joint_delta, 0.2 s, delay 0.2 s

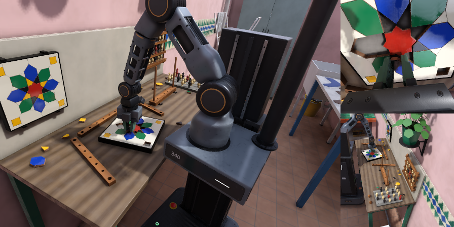R joints 81 36 126 1 17 73, 117 -346 50, 0 -1 -100, -44 90 -1, 19. Torso joints 552. Base. Camera 616 210 561, -71 -49 -50, -61 79 10

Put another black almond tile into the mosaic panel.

R499519494501486505481 B500500500
